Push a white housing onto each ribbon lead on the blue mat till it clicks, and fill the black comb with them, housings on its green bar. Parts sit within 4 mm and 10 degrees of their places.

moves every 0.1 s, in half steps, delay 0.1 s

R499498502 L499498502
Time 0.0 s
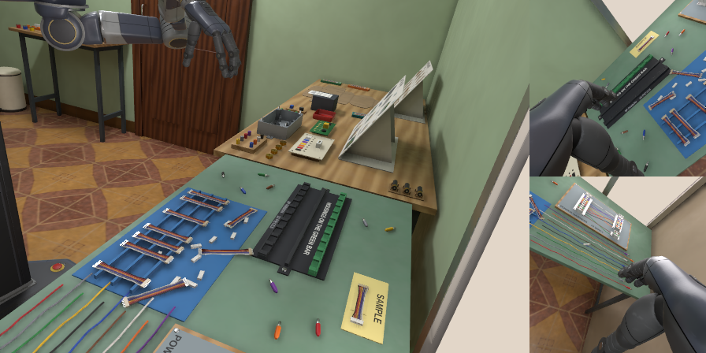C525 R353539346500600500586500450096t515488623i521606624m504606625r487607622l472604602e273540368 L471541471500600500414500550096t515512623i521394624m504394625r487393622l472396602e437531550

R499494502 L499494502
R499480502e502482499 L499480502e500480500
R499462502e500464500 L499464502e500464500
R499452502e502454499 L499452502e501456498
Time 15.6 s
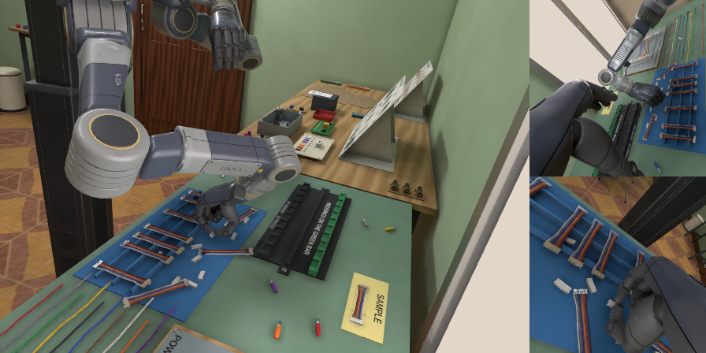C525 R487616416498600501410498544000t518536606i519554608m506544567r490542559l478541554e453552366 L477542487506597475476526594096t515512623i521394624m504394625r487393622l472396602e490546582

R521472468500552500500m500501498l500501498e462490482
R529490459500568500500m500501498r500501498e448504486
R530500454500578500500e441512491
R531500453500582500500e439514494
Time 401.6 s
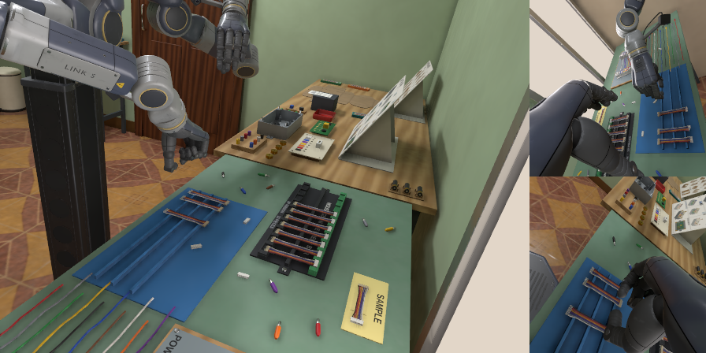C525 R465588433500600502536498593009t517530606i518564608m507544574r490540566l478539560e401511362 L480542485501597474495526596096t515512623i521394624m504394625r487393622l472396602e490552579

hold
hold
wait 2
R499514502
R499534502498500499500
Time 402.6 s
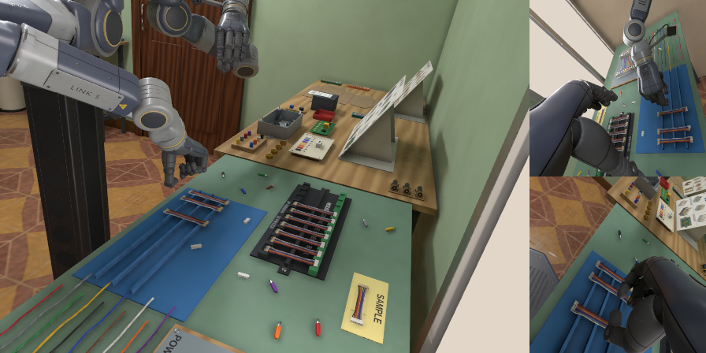C525 R465600433500600501536499593009t517530606i518564608m507544574r490540566l478539560e405518360 L480542485501597474495526596096t515512623i521394624m504394625r487393622l472396602e489552579

R496560502e518540500
R497540503e508530499
R499520502e507516501
Re504504501
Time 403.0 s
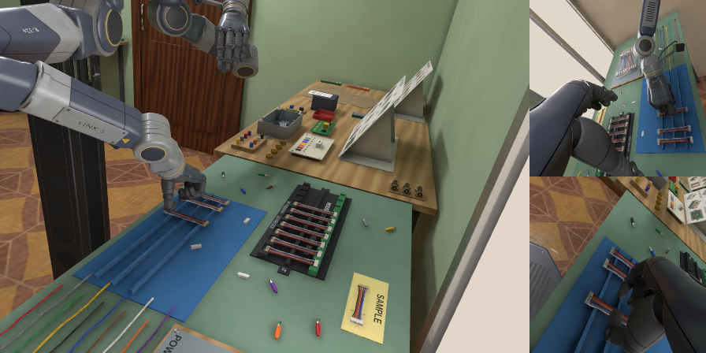C525 R465613433500600501536498593009t517530606i518564608m507544574r490540566l478539560e409527360 L480542485501597474495526596096t515512623i521394624m504394625r487393622l472396602e489552579

hold
hold
R486508507501502498500
R477516509
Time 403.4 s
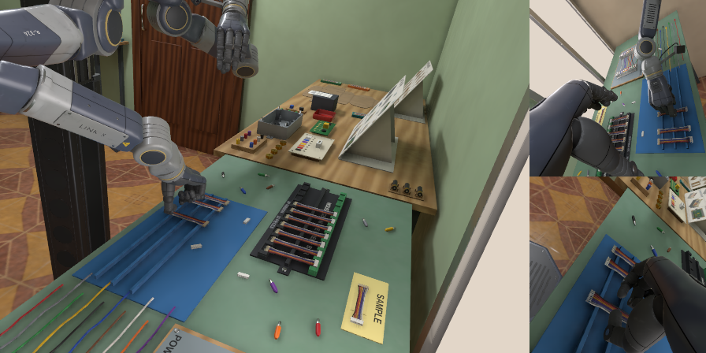C525 R465614433500600501536499593009t517530606i518564608m507544574r490540566l478539560e409527360 L480542485501597474495526596096t515512623i521394624m504394625r487393622l472396602e489552579

R481518507500502500500e499508502
R493518502e511506499
R500514500e507510501
R499510502e502510501
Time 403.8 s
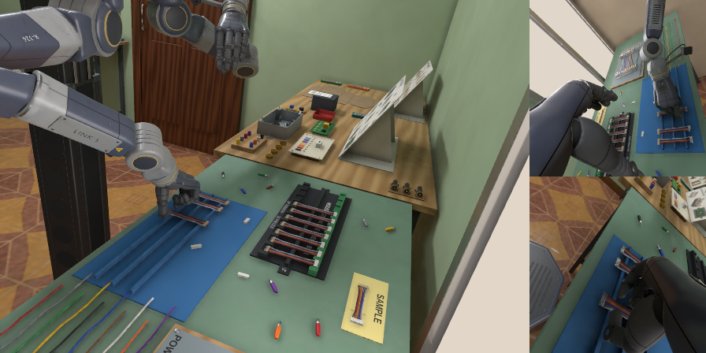C525 R462619434501600502537498593009t517530606i518564608m507544574r490540566l478539560e408529360 L480542485501597474495526596096t515512623i521394624m504394625r487393622l472396602e489552579

Re502506501
hold
hold
hold
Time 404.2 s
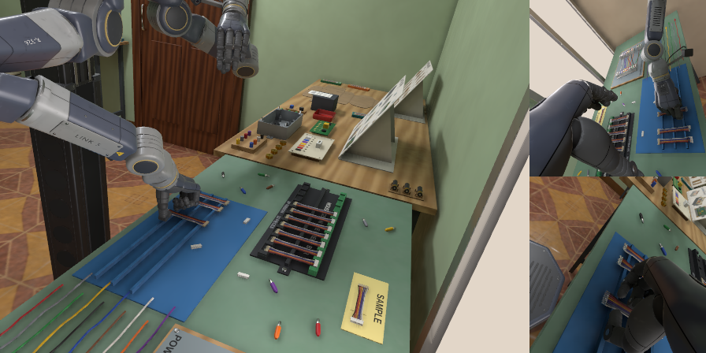C525 R462620435501600502537498593009t517530606i518564608m507544574r490540566l478539560e408530360 L480542485501597474495526596096t515512623i521394624m504394625r487393622l472396602e489552579

R500500500
R500502500
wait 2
Rt500504501i500496501
hold
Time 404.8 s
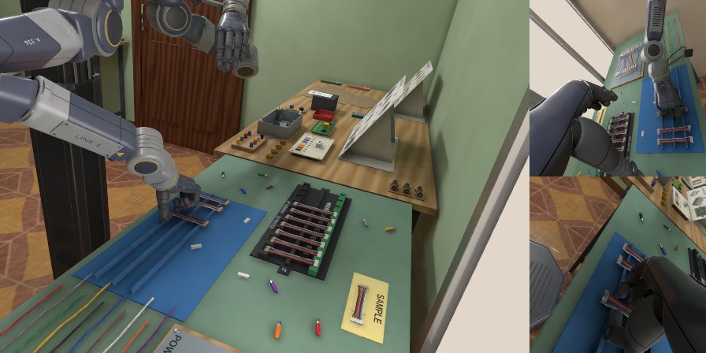C525 R462620435501600502537498593008t517530606i518563607m507544574r490540566l478539560e409530360 L480542485501597474495526596096t515512623i521394624m504394625r487393622l472396602e489552579

Rt500504500i500495500
Rt500503500
hold
Rt501501498i501496498
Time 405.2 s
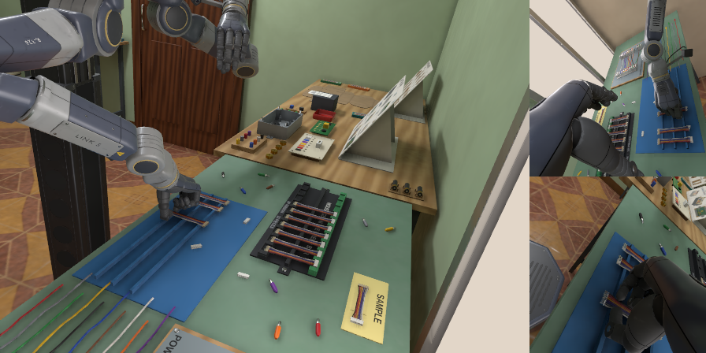C525 R462620435501600502537498593003t517534606i518560608m507544574r490540566l478539560e409530360 L480542485501597474495526596096t515512623i521394624m504394625r487393622l472396602e489552579

Rt501508494i502489494m500500498r500501498l501500498
Rt502516490i504483489m500500497r500500497
Rm500500497r500500497l501500497
Ri504483490m500500497r500500497
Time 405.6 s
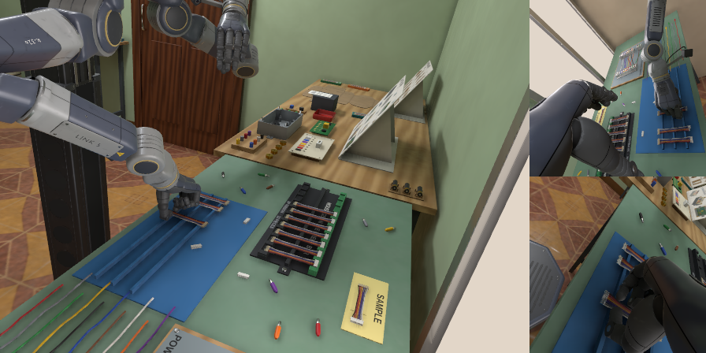C525 R462620435501600502537498593003t518534606i518559607m507544571r490540564l479539558e409530360 L480542485501597474495526596096t515512623i521394624m504394625r487393622l472396602e489552579

R497500500t501516491i503484491m500500497r500500497l501500498
R497496500t501515492i503485492m500500497r500500497l501501498
R497492500t501514492i503486492m500500497r500500497l500500498
R499486502t501512494i502488493m500500497l500500498
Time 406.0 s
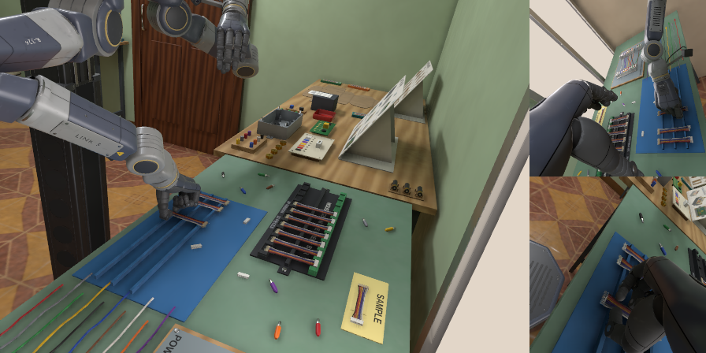C525 R462620434501600502537498593003t518533606i519558608m507544568r490540561l479540555e408530360 L480542485501597474495526596096t515512623i521394624m504394625r487393622l472396602e489552579

R499482502t500507496i501493496m500500497r500501497l500500498
R497488503t500504498i501496498m500500497l500501498
Rm500501498l500501498
Rt500503498r500501499l500501499
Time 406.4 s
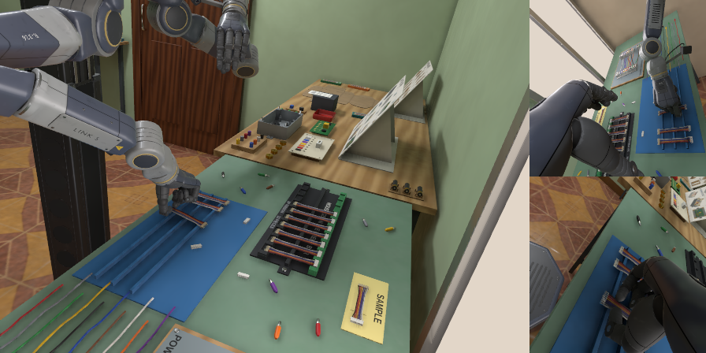C525 R462617435501600502537498593003t518533607i518558608m507544564r490541558l479540553e408528360 L480542485501597474495526596096t515512623i521394624m504394625r487393622l472396602e489552579

Rr499502499
R499496502i500497498m500500501r499501500
R499488502l500500501
R499478502m500500502r500500501
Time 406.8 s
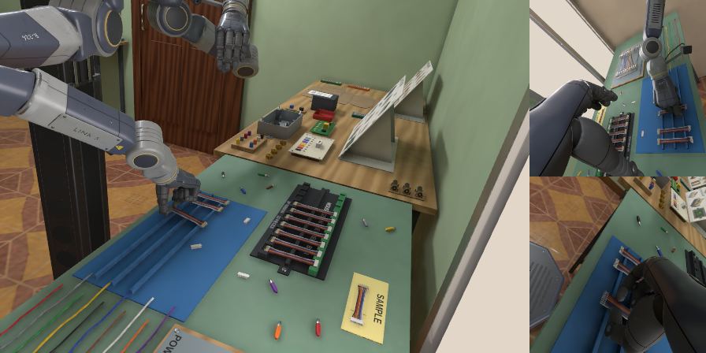C525 R462616435501600502537498593003t518533606i518558608m507545564r490542557l478541552e408527360 L480542485501597474495526596096t515512623i521394624m504394625r487393622l472396602e489552579

R499470502i501496498
R500464500500502500500
R508456494500516500500m500500499
R517454489500534500500e479462506
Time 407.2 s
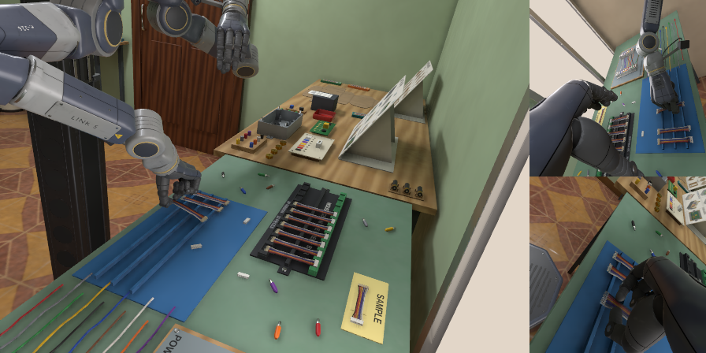C525 R462610435501600502538498593003t518533606i518558608m507545565r490542558l478541552e406524360 L480542485501597474495526596096t515512623i521394624m504394625r487393622l472396602e489552579

R531466479500552500500r500500499e469476506
R540480471500566500500e449526514 Le499500502
R550490459500576500500e431578526
R559496448500584500500t500504498i501495497r500501499l501501499e448594527
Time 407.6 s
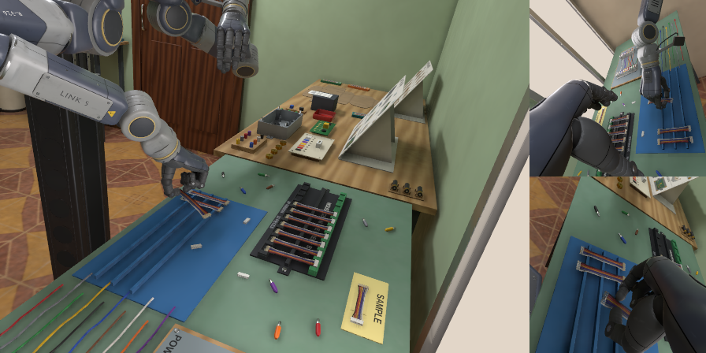C525 R469603430501600501568498573003t518533606i519558608m507545564r490542557l478541552e398521362 L480542485501597474495526596096t515512623i521394624m504394625r487393622l472396602e489552579

R565498435500584500500m500500499e486572517
R567500426499582502500t500505498i501494497e516554503
R564500420499576502500t500506497i501493496e523552501
R556500417498566499500t500507496i501492496l500500499
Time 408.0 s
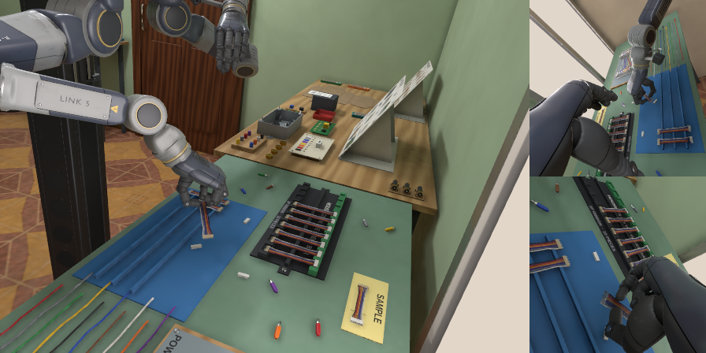C525 R482603416501600501598499519003t518533606i519558608m507545564r490543557l479542552e393537366 L480542485501597474495526596096t515512623i521394624m504394625r487393622l472396602e489552579

R549500413498554499500t500508496
R540500411500544500500t501509495i502491495r500500499
R536512413500534500500
R534528416499522502500t500506497i501494497m500501499e518510497
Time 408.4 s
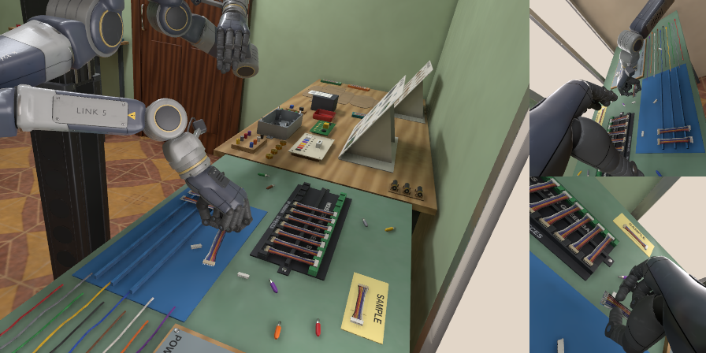C525 R495603394501600500596499474003t518533607i518558608m507545563r490543556l478542551e398547367 L480542485501597474495526596096t515512623i521394624m504394625r487393622l472396602e489552579

R527536431499512502500i501493496e517504496
R518538450498506499500t500507496e513508500
R509536476t501508496i502492496
R501532496t500507496i501493496
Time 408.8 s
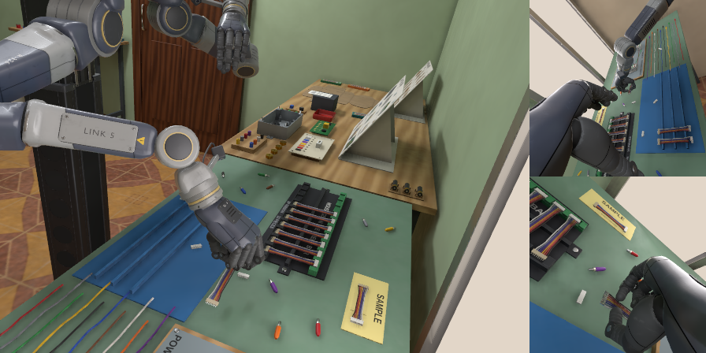C525 R501611380501600500594499465004t518533607i518558608m507546562r490543556l478542551e400548367 L480542485501597474495526596096t515512623i521394624m504394625r487393622l472396602e489552579

R499534502t500506497i501494497
R499538502t500503498i501496498
R497532503i501496498m500499501r500500501l500500501
R499522502m500499502
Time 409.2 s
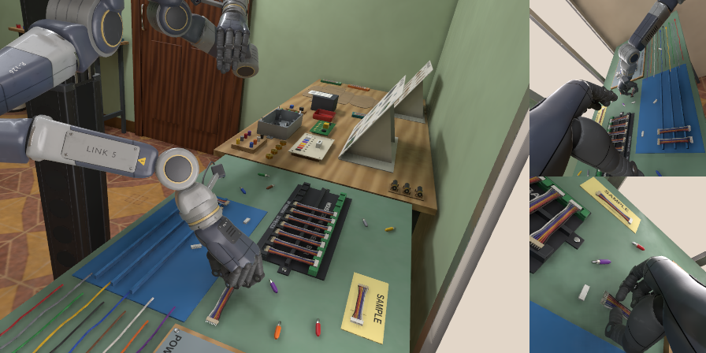C525 R501618380501600500594499465004t518533607i518558608m507546562r490543556l478542551e401552369 L480542485501597474495526596096t515512623i521394624m504394625r487393622l472396602e489552579

R497512503489500504500l501499501
R499504504479500509500
R502500507475502508500
R502498507475502508500e533512499
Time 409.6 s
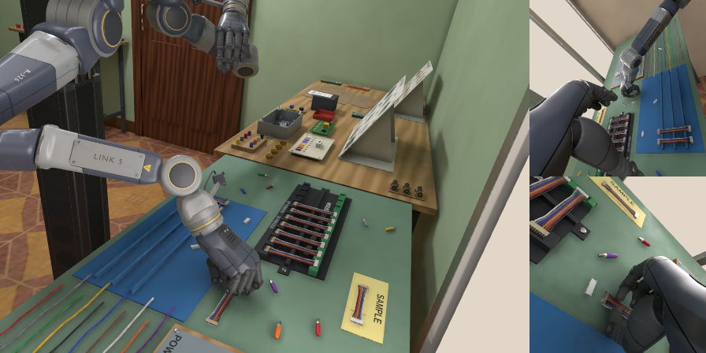C525 R500622380498600492594500466003t518533606i519558608m507545564r490543557l479541552e403556370 L480542485501597474495526596096t515512623i521394624m504394625r487393622l472396602e489552579

R499498504484500507500
hold
hold
hold
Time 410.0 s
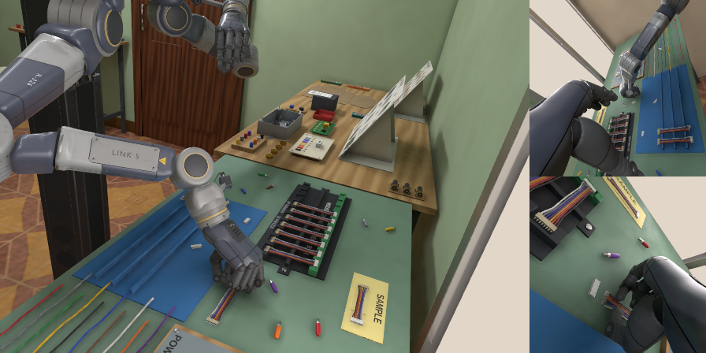C525 R501622381493598480594499465003t518533606i519558608m507545564r490543557l479541552e407557370 L480542485501597474495526596096t515512623i521394624m504394625r487393622l472396602e489552579

R502498507500496500500
R507500511498492499500
R507500514498490499500
R505500512500490500500
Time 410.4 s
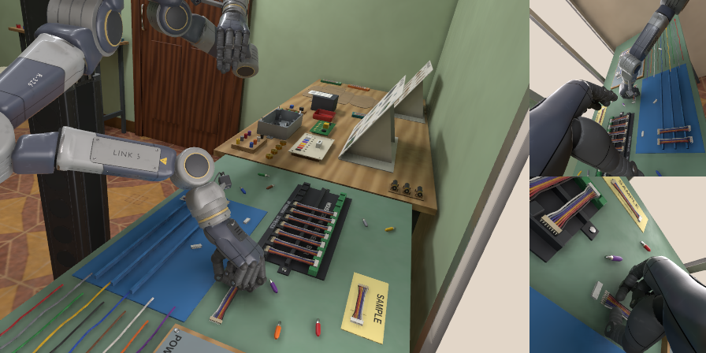C525 R502622382494598480595499469003t518533606i519558608m507545564r490543557l479541552e408557369 L480542485501597474495526596096t515512623i521394624m504394625r487393622l472396602e489552579

R504498508
R501498506
hold
R499498504
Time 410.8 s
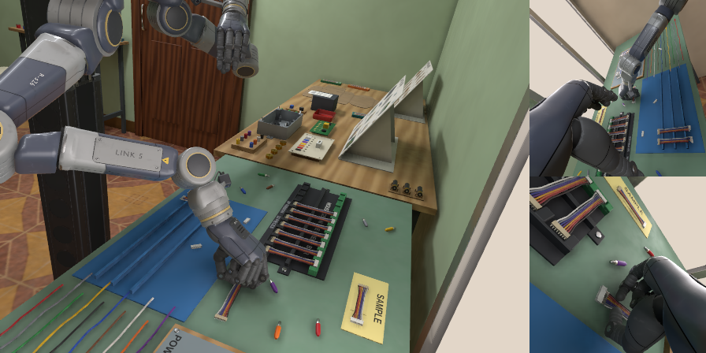C525 R503622383495598480596499472003t518533606i519558608m507545564r490543557l479541552e409557369 L480542485501597474495526596096t515512623i521394624m504394625r487393622l472396602e489552579

hold
hold
R499498504
hold
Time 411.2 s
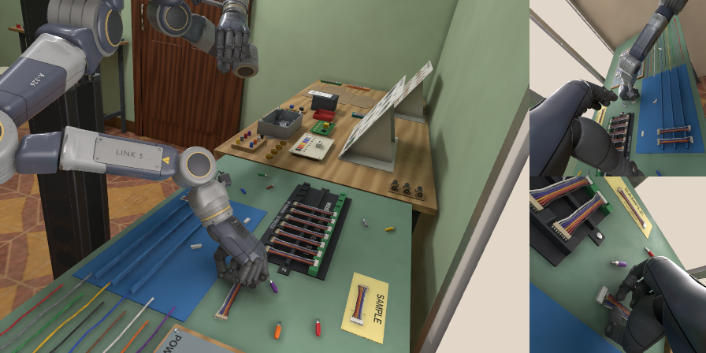C525 R503622384495598480596499472003t518533606i519558608m507545564r490543557l479541552e409557369 L480542485501597474495526596096t515512623i521394624m504394625r487393622l472396602e489552579

hold
R497498503
R499498504
hold
hold
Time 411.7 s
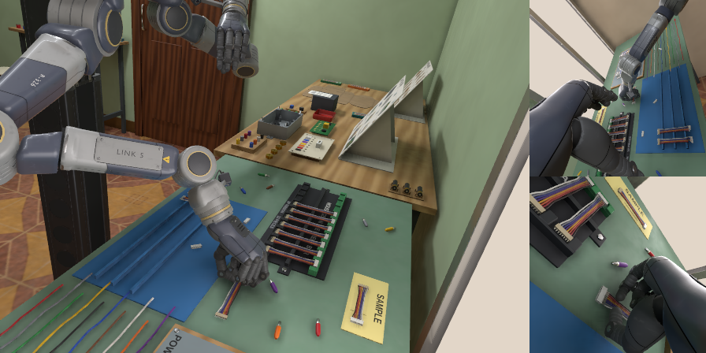C525 R503622384495598480596499472003t518533606i519558608m507545564r490543557l479541552e409557369 L480542485501597474495526596096t515512623i521394624m504394625r487393622l472396602e489552579

R497498503
R499496504
hold
R499498504
hold
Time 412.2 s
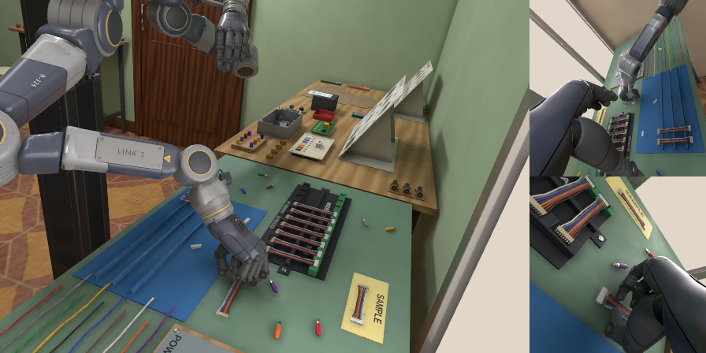C525 R503621385495598480596499472003t518533606i519558608m507545564r490543557l479541552e410557369 L480542485501597474495526596096t515512623i521394624m504394625r487393622l472396602e489552579

R499498504
hold
hold
R500498503
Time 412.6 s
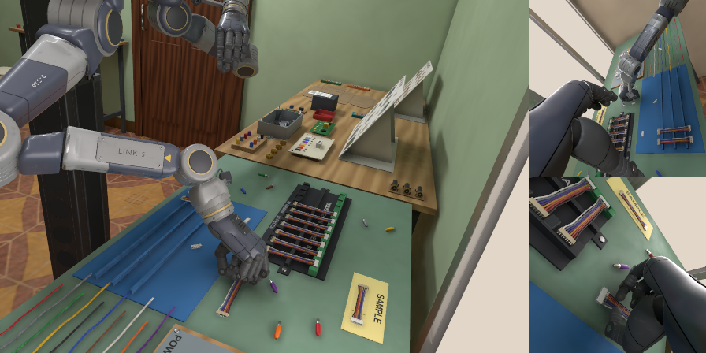C525 R503621385495598480596499472003t518533606i519558608m507545564r490543557l479541552e410558369 L480542485501597474495526596096t515512623i521394624m504394625r487393622l472396602e489552579

hold
R500500503
hold
hold
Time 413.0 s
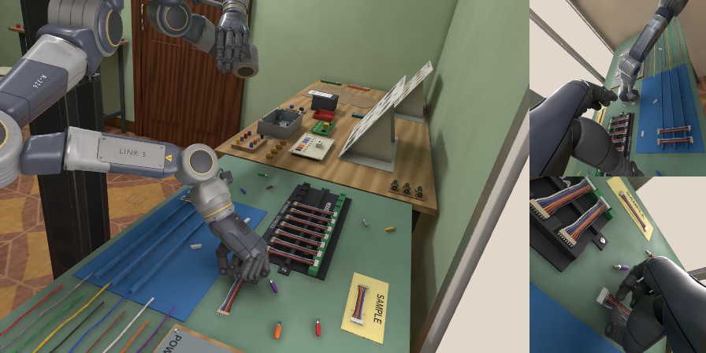C525 R503621386495598480596499472003t518533606i519558608m507545564r490543557l479541552e410558369 L480542485501597474495526596096t515512623i521394624m504394625r487393622l472396602e489552579

hold
R499500510501500498500
R503500518501502498500
R505498522501504498500
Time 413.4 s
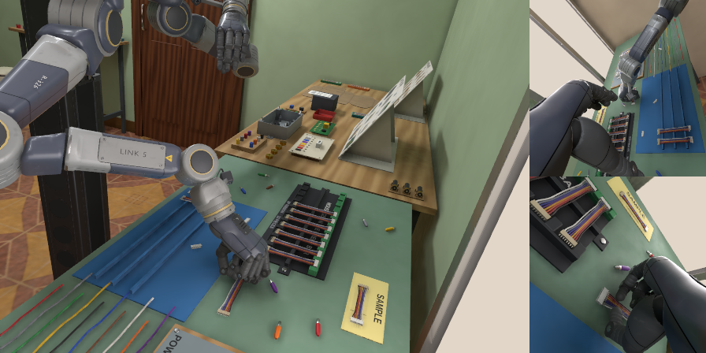C525 R504622387495598480596499472003t518533606i519558608m507545564r490543557l479541552e411559370 L480542485501597474495526596096t515512623i521394624m504394625r487393622l472396602e489552579

R506498524501504498500
R505498522501504498500
R505498522
R505500522503502500500
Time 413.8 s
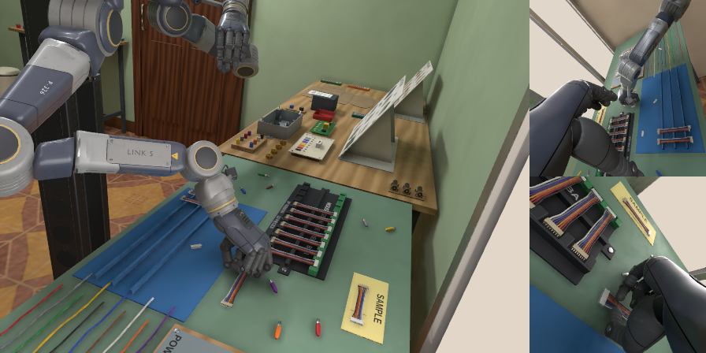C525 R505621392496598481595498469003t518533606i519558608m507545564r490543557l479541552e413563372 L480542485501597474495526596096t515512623i521394624m504394625r487393622l472396602e489552579

R505500522503504500500
R505500522501504498500
R505500522501504498500
R503498518
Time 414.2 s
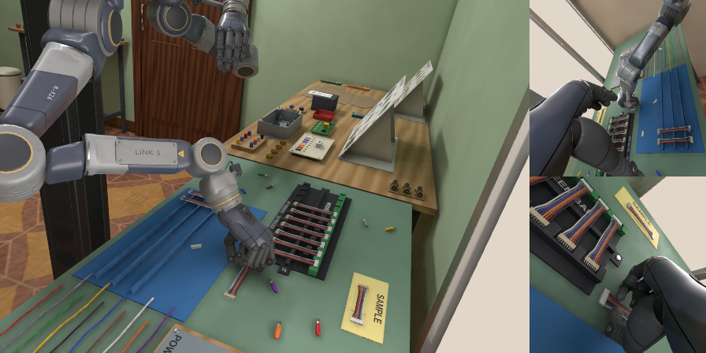C525 R507622396496598483594498467003t518533606i519558608m507545564r490543557l479541552e416565373 L480542485501597474495526596096t515512623i521394624m504394625r487393622l472396602e489552579

R503498513501502498500
Re507498498
hold
hold
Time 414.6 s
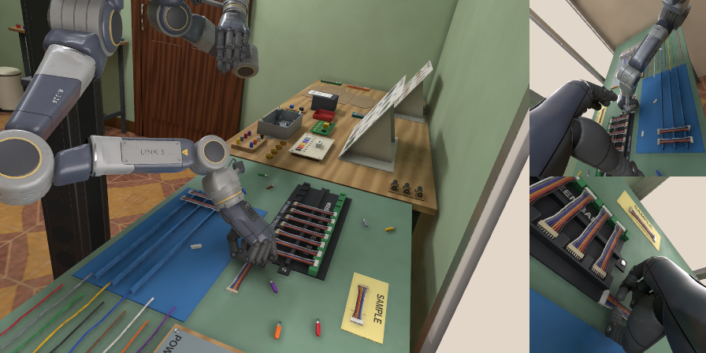C525 R507622399496599484594498465003t518533606i519558608m507545564r490543557l479541552e417566374 L480542485501597474495526596096t515512623i521394624m504394625r487393622l472396602e489552579

hold
Rt500501500i500498499
Rt499500500i500499500
Rt500498500i500502500
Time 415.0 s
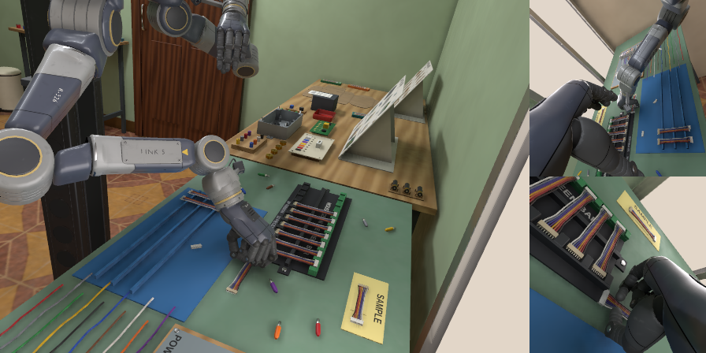C525 R507622399496599484594498465003t518533607i518558608m507545564r490543557l479541552e417566374 L480542485501597474495526596096t515512623i521394624m504394625r487393622l472396602e489552579

hold
Ri500503500m500500502r500499501l500500501
Rt500501500m500499505r500498503l500500503
R499500502504500498500t500501500m500500506r500497504l500499503
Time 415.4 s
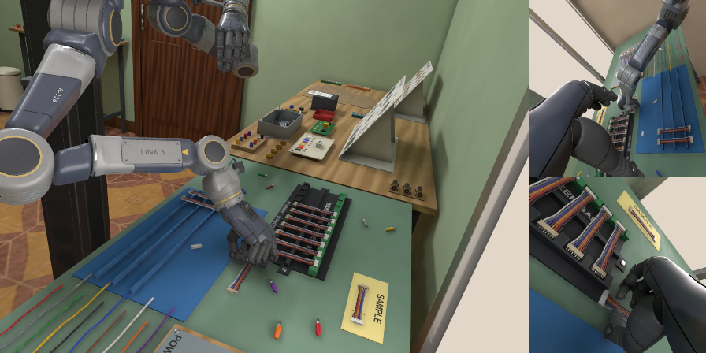C525 R507622399496599484594498465006t518531607i518561608m507545566r490542558l478541552e417566374 L480542485501597474495526596096t515512623i521394624m504394625r487393622l472396602e489552579

R498502499515500494500m499500506r500499506l501497504
R495504496521500491500m499500505l501498503
R494502492519500493500r500501503l501499503
R495502493515500494500r500500502
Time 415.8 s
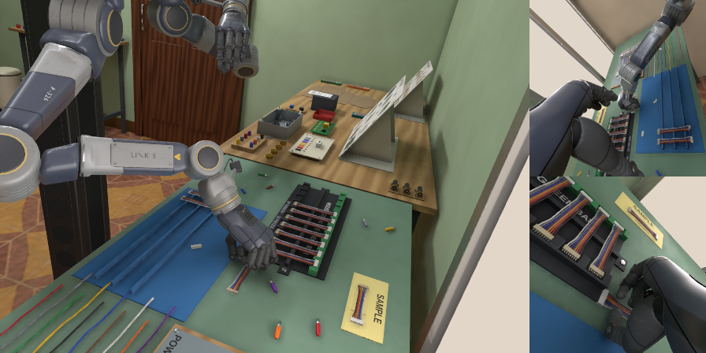C525 R507622398501600496594498465005t518532607i519561608m506544573r490540564l479538557e411565374 L480542485501597474495526596096t515512623i521394624m504394625r487393622l472396602e489552579

R498500496r500500502
Ri499500500l500500501
hold
Rl500501501
R497500500t500505500i501495500
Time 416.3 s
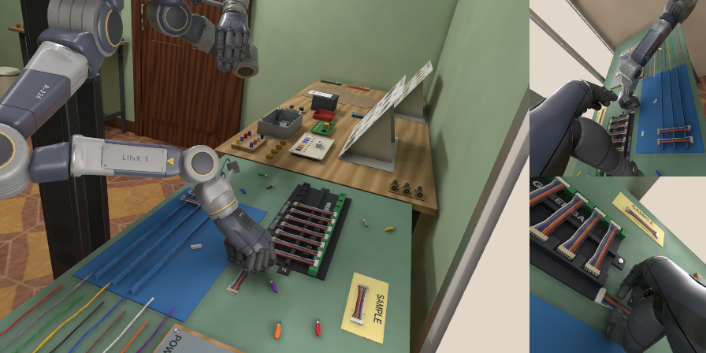C525 R507623398502600500594498465005t518532606i518561608m506544574r490540566l479538559e410565374 L480542485501597474495526596096t515512623i521394624m504394625r487393622l472396602e489552579

R497502500
R499504502i501495500
Rt500502498i500496498
Rt501510494i502489494m500500498r500500498l500500498
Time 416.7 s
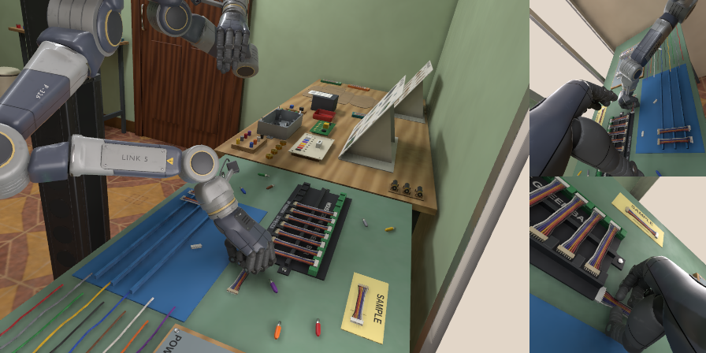C525 R507622398502600499594498465002t518535607i519559608m506544574r490540566l479539559e410565374 L480542485501597474495526596096t515512623i521394624m504394625r487393622l472396602e489552579

Rt502517489i503483489m500500497r500500497
Rt503520488i504482488l501500497
Rt502521487i503481487m500500497r500500497
Rm501500497r500500497l501501498
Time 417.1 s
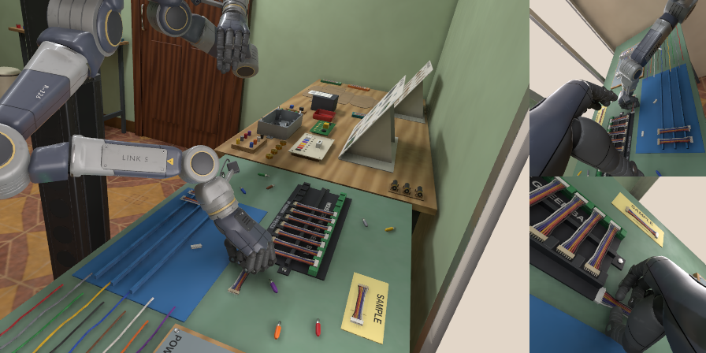C525 R507623398502600500594498465002t518534606i519558608m506544571r490540563l479539557e410565374 L480542485501597474495526596096t515512623i521394624m504394625r487393622l472396602e489552579

Rt503521487m500500497l500500498
Rm500500497r500500497l500500498
hold
Rm500500497r500501497l500501498
R497504503
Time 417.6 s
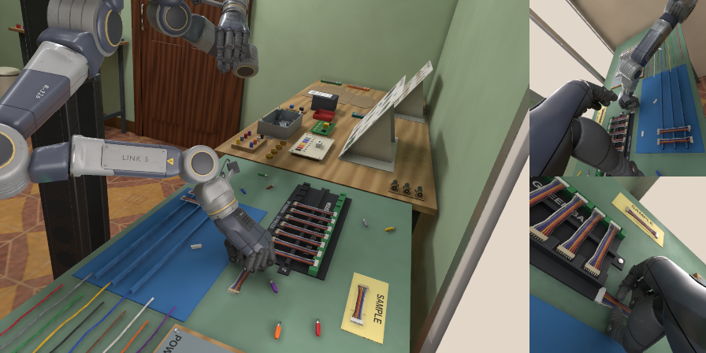C525 R507623398502600500594498465002t518534606i519559608m506544566r491540559l479540554e410565374 L480542485501597474495526596096t515512623i521394624m504394625r487393622l472396602e489552579

R499506504m500500497l500501498
R501506508m500501498r499501498
R501506511
R501506511
R501506514
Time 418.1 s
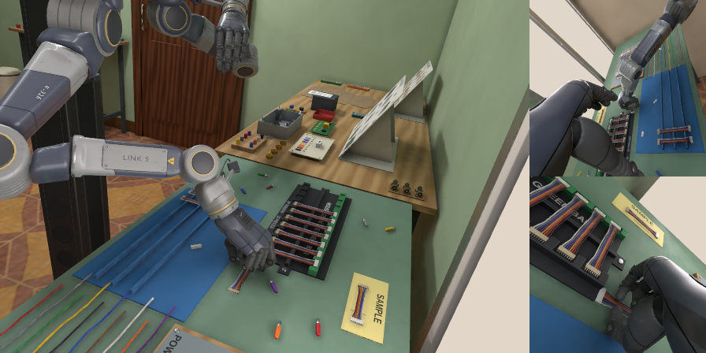C525 R507623398502600499593498464002t517534606i519559608m506545563r490542556l478541551e410565374 L479542485501597474495526596096t515512623i521394624m504394625r487393622l472396602e489552579

R502506517
R505506519
R505504522
R505504522
